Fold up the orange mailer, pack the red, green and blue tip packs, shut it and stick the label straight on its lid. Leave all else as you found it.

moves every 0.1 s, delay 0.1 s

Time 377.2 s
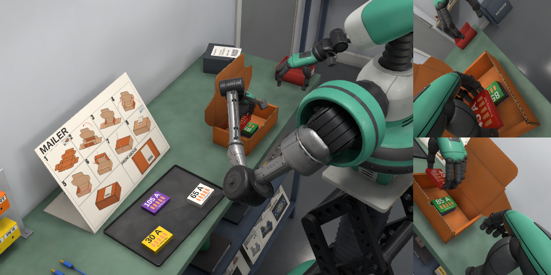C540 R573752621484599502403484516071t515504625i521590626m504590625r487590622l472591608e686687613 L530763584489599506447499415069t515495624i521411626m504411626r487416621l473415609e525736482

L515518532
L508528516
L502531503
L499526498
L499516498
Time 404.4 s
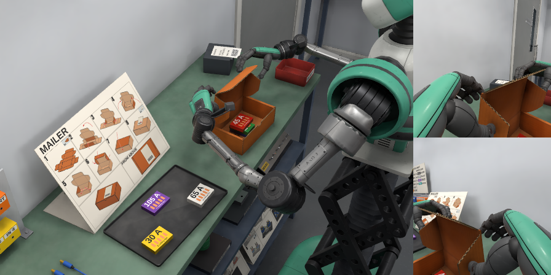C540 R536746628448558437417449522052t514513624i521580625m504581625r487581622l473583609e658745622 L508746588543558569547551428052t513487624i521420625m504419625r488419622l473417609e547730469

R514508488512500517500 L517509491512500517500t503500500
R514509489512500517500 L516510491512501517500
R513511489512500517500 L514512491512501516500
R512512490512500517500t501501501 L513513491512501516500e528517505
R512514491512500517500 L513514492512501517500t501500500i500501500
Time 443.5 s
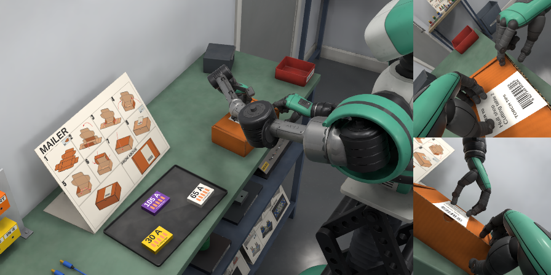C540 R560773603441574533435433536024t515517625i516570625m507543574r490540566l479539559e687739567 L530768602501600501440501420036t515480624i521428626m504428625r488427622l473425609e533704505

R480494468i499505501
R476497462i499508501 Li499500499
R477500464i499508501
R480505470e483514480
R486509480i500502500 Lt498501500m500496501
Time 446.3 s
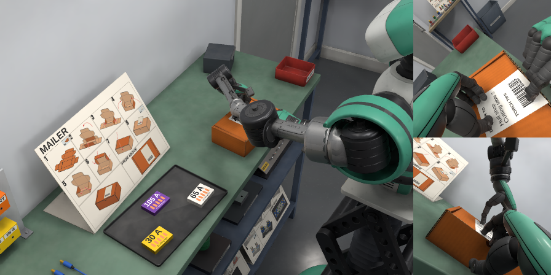C540 R547775583440572533437431535029t515517625i515580625m507543574r490540566l479539559e676747557 L529768602500600501440501420031t515475624i521430625m504429625r488427622l473425609e534704506

Lt500506501
Ri502485499 Li500495500
hold
R499506502i502484499 L499503500
R500496502 L499496498m501497501
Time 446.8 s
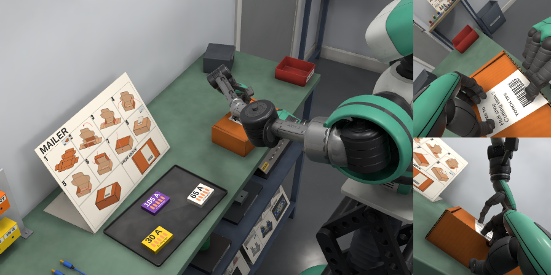C540 R547775583440572533437431535029t515517625i515579625m507543574r490540566l479539559e676748557 L529768602500600501440501420038t515480625i521426626m504428625r488427622l473425609e534704506

R503491502i502484499 L497493491i501500500
R508491500 L492492482t500498500i500503500e479496477
R513494499i500493499 L489494473i500504499m500501499
R515497499i500498500 L486496467t500497499m499502499
R515499500i499504500e513494495 L486500468
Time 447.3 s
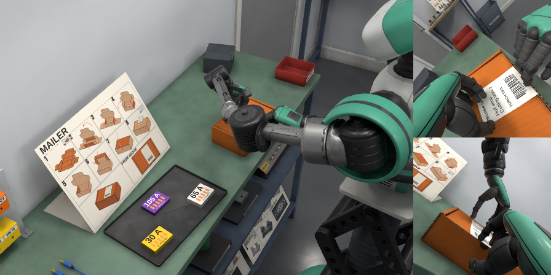C540 R549771584442574532435433536022t515517625i517564625m507543574r490540566l479539559e679746561 L526765596500600500440500420040t515481625i521426626m505426626r488427622l473425609e526703498

R513502501i499510501e512495493 L486504472
R509506501i499511501e508497493 L490507481
R505510500 L495512489
R501509500 L499512497
R501506500
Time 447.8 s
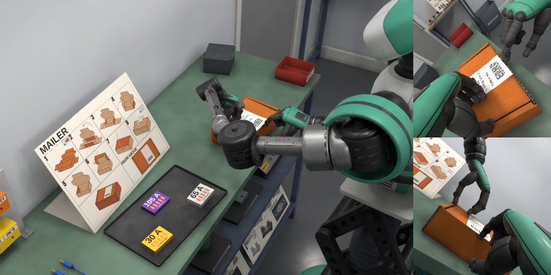C540 R555773584442574532435433536027t515517625i515575626m507543574r490540566l479539559e684744558 L521768584500600500440500420037t515479624i521427625m504427625r488427622l473425609e521705486

Li500500501
Lt500500501
hold
hold
Lt499501501
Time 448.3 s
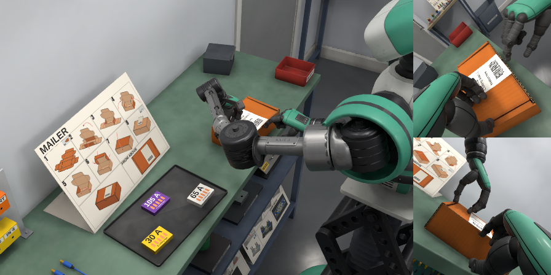C540 R555775583442574532435433536027t515517625i515576626m507543574r490540566l479539559e684744557 L521768584500600500440500420036t515478624i521427626m504427625r488427622l473425609e521705487

R498500501
R497500502
R496500503
R495501504 L499507499
R495501504
R495500503
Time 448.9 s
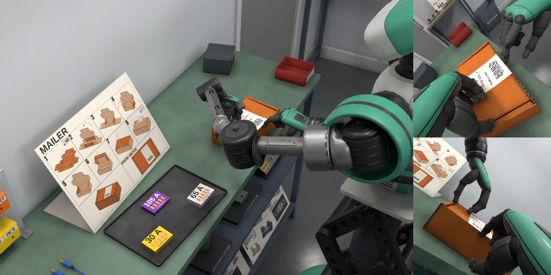C540 R554775584442574533435433536027t515517625i515576626m507543574r490540566l479539559e682744558 L521768584499600500440499420036t515478625i521427626m504427625r488427622l473425609e521705487

R496500503
R495501504i499503500
R495501504i499505500 Lt499502500
Ri499506500
Lt500502500
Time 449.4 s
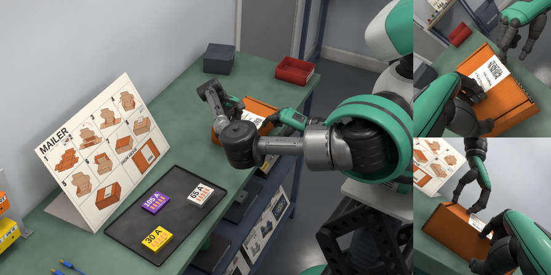C540 R552775585441574533435433536026t515517625i515572625m507543574r490540566l479539559e681745559 L521768584499600500440499420036t514478624i521427626m504427625r488427622l473425609e521705487

Ri500506500
Ri500506500
R498501501500500500500i500506500 Lt501502501
R500502501501499503500i500506501 L500503499501500500500
R503503500503497505500i500506501 L502499498501499501500
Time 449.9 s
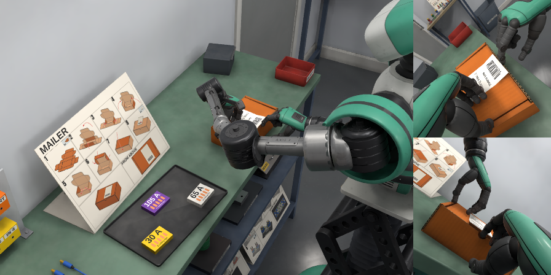C540 R552774586441574533435433536027t515517625i515575625m507543574r490540566l479539559e681745559 L521768584499600500440499420036t514478624i521427626m504427625r488427622l473425609e521705487

R504504500504498507500 L505493495502498502500
R503506499504499507500e500502476 L509488492504497504500
R501507498503500507500i500499500e498501489 L518491487506498507500t501499500
R500505498504499507500i500496500e499499508 L526498481507499509500
R500503499504499507500 L531503478507500510500
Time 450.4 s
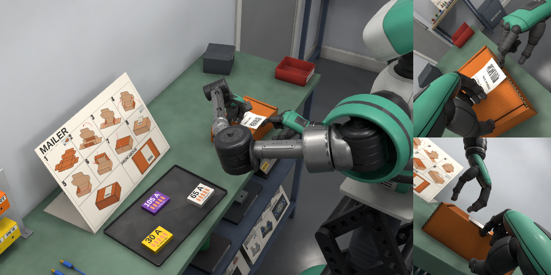C540 R553777586433566535442425530030t515517625i515581626m507543574r490540566l479539559e682745551 L524765581493600504443500418038t515480625i521427626m504427625r488427622l473425609e517703478

R500504501503500507500 L529503480507500510500t500499500
R500502501502500505500 L520502487505501507500e496496484
hold
hold
hold
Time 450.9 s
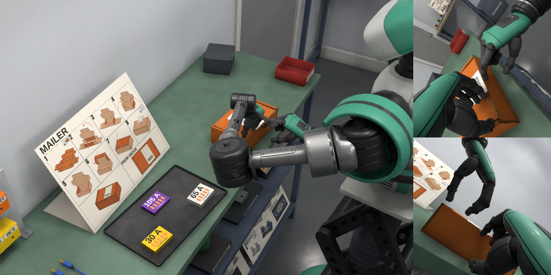C540 R553777585427557537449418526028t515517625i515577626m507543574r490540566l479539559e681745558 L535765574480597514442500418036t515479625i521427626m504427625r488427622l473425609e514701467

hold
R500501501 L502503499
R500501502 L504507498
R499501502 L504509498
R498500502 L502509500
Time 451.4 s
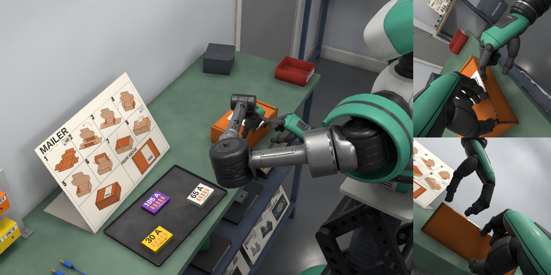C540 R553778586427557537449418526028t515517625i515577626m507543574r490540566l479539559e681745559 L536767573480597514442500418036t515479625i521427626m504427625r488427622l473425609e514702467

R496500503 Lt500500499
R495500504 L500507499t500499499i500499500
R496499504
R497498503
R497496502 Lt501498500i501499500
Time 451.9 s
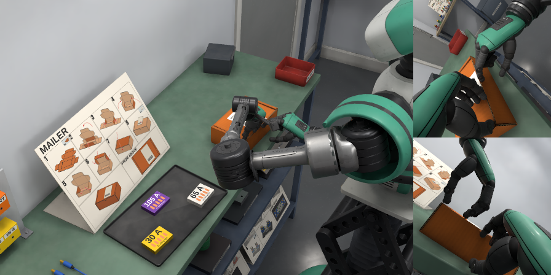C540 R552777586427557537449418526027t515517625i515574625m507543574r490540566l479539559e680745559 L536768573480597515442500418037t514480624i520428625m504427625r488427622l473425609e515703467

R498495502i499504500
Ri499505500 Lt502497500
Ri499506500 Li501499500
Ri499506500
Ri499506500 Lt502497500
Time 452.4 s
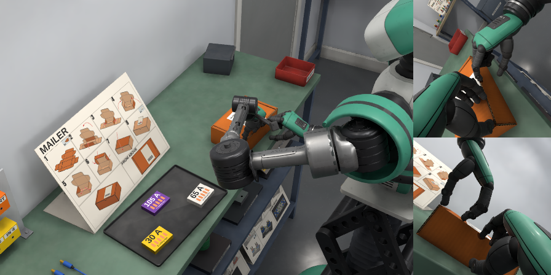C540 R552776587427557537449418526026t515517625i515574625m507543574r490540566l479539559e680745558 L536768573480597515442500418037t514480624i521428625m504427625r488427622l473425609e515703467

Li500499501
R499500501i499506501 L499504500499500499500
R500501500 L499500501499500498500
R501502500i500506501 L499497505497500497500t503497500
L500494511494500495500t502498500
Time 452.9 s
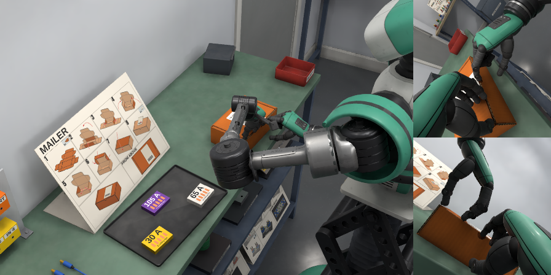C540 R552776587427557537449418526028t515517625i514577626m507543574r490540566l479539559e681745558 L536768573481597514442500418036t515478624i521427626m504427625r488427622l473425609e515703468

Ri500502500 L501493517490499492500t500501500
Ri500501500 L501495521487499490500t499502500i500501499
Ri500500499 L501499519489499492500
Ri500499500 L502504512493500495500t499501500
R499499500i500497500 L501506504
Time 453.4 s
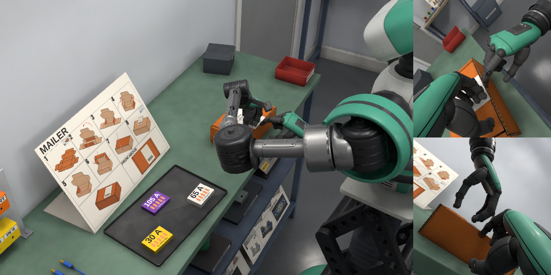C540 R552776587427557537449418526029t515517625i515580626m507543574r490540566l479539559e681745558 L537766581493600498442494418035t516478624i521428625m504427625r488427622l473425609e518702481

R498498500 L500506500
R498498500 L500504499
Ri500499500 Li500500501
hold
hold
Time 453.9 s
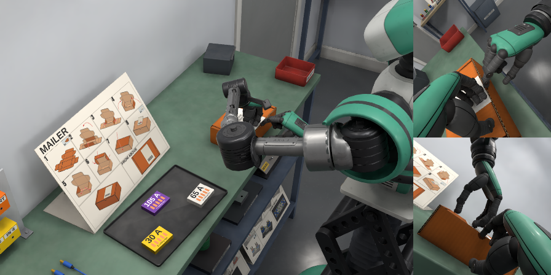C540 R551776587427557537449418526027t515517625i515576626m507543574r490540566l479539559e680745558 L537768582495600496442493419035t515478624i521428625m504428625r488427622l473425609e519703483

hold
Li499499500
Ri500501500 Li499498500
Ri500502500
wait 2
R502500499 L498503500
R506499497 L498504500
R510496497499500499500 L498506500
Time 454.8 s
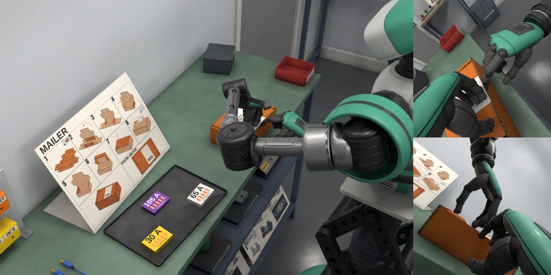C540 R552776587427557537449418526028t515517625i515577625m506543574r490540566l479539559e681745558 L538768582495600496442494419035t515478624i521428625m504428625r488427622l473425609e519703483

R513492499499500497500i500499500 L498507500i500498500
R517487506498500496500 L498507500
R521483513498500496500 L497507500i500497501
R527478523497500496500e525486489 L497507500m500499501
R532474531497501495500e526483490 Li500496501
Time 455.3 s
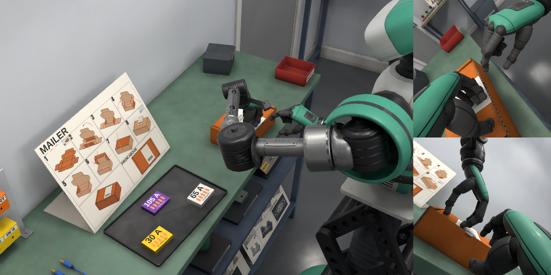C540 R561770589430562536445421528028t515517625i515576626m507543574r490540566l479539559e688741554 L538768582495600496442494419035t515478624i521429625m504429625r488427622l473425609e519704483

R534472536498500495500 Li500496501m500498501
R533472538498500495500
R531475541498500496500 Li500495501
R527479540498501497500 Lm500498501
R516487527499501498500 Li499495501
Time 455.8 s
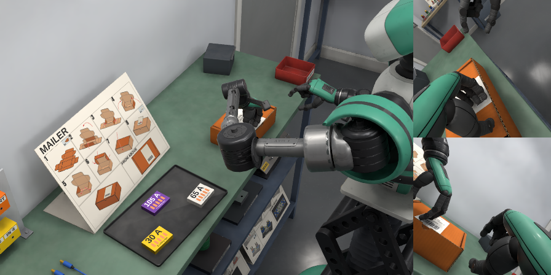C540 R578757607435569533439427531028t515517625i515576626m507543574r490540566l479539559e703727562 L537768582495600496442494419034t515478624i522429625m504429625r488427622l473425609e519704483

R505495512e504492506
Li499494501m500497501
hold
hold
hold
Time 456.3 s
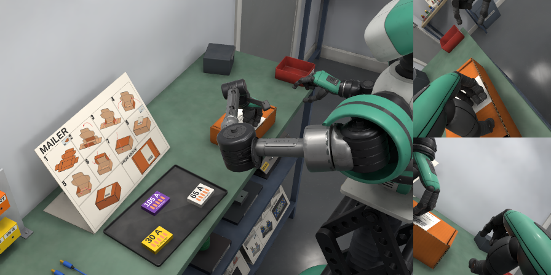C540 R581754611436569533438428532028t515517625i515576626m507543574r490540566l479539559e706722567 L537768582495600496442494419035t515478624i521428625m504428625r488427622l473425609e519704483

Lm499497501
R499501502 Li499494501
Lm499497502
hold
Lm500497502
hold
Li499494502
Rt500495500i500505500 L498503500t500506500i499488501m500490501r500494500l500494500
Rt500489500i500511500 L498493500t500512500i499480500m500482501r500489500l501492500e497492500
Rt500484500i500516500 L497482497t500517500i499473498m500479500r500486500l500485499e494487495
Rt500482500i500517500 L494469491501499500500t500518500i500479497m500479498r500483500l500484497e490484486
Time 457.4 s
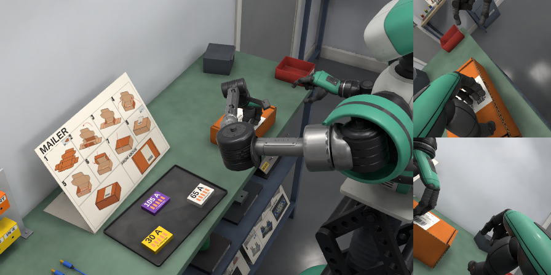C540 R580755612436569533438428532038t515511625i515583626m507543574r490540566l479539559e706722567 L537767582495600496442494419056t515486624i520414626m504416626r488420622l473419609e519703483

Rt500482499i500517499 L489461481502499499500t500517500i501489499m500487499r500484500l499485496e487482476
Rt500487499i500512499 L485457473502500498500i501498501m500494500r500488500e487483469
R502498500 L482460465502500498500m500499500l500495498
R504496502 L479468458501500498500
R505495503 L477477452501500497500
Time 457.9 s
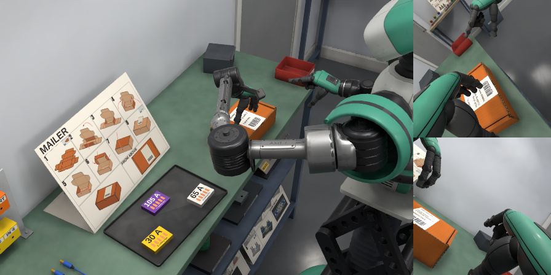C540 R581754612436569533438428532068t515490624i515602625m506543574r490540566l479539559e706722566 L530748570497600499443497418090t515505624i521400625m504400625r487401622l472401605e513695471

R506494503 L477480449
R504494502 L482484458500500498500
L491491477
hold
L500501501499501499500
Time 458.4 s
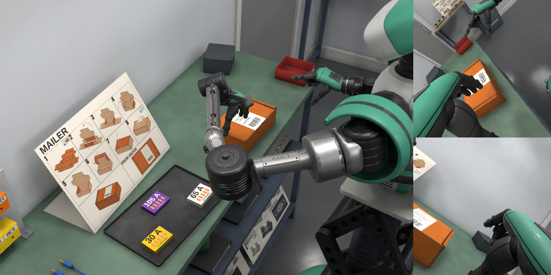C540 R583752613436569533438428532068t515489623i515602625m506543574r490540566l479539559e708719566 L522740552499600500443500418090t515505624i521400626m504400625r487401622l473401605e512692450

hold
L500500500
hold
hold
R501499499
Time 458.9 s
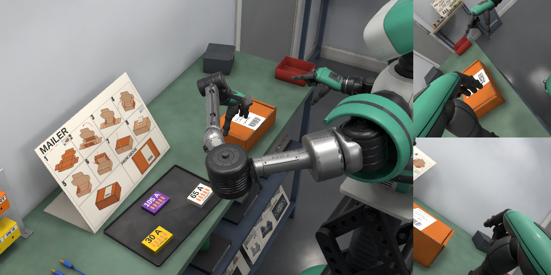C540 R583752613436570533438428532068t515489623i515602625m506543574r490540566l479539559e708719566 L522741552500600500442500418090t515505624i521400626m504400625r487401622l473401605e512693451

R502499499 L500500499
R501499499
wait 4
L500499500
hold
hold
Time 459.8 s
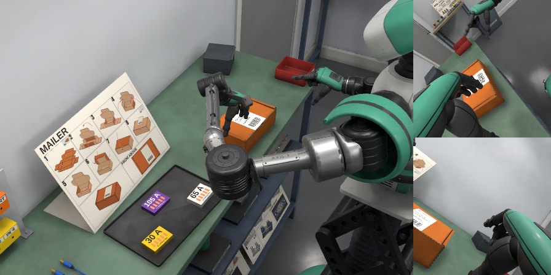C540 R583752613436569533438428532068t515489623i515602625m506543574r490540566l479539559e708719566 L522741552500600500442500418090t515505624i521400626m504400625r487401622l473401605e512693450

hold
hold
hold
hold
hold
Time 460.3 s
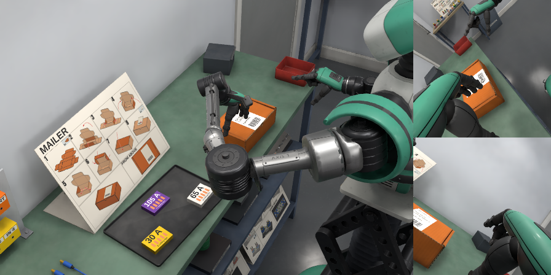C540 R583752613436569533438428532068t515489623i515602625m507543574r490540566l479539559e708719566 L522740552500600500442500418090t515505624i521400626m504400625r487401622l473401605e512692450

hold
hold
hold
hold
hold
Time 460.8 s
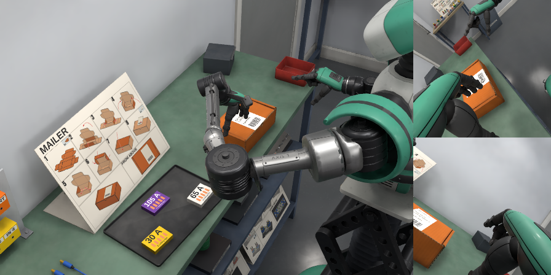C540 R583752613436569533438428532068t515489623i515602625m506543574r490540566l479539559e708719566 L522740552500600500442500418090t515505624i521400626m504400625r487401622l473401605e512692450

done
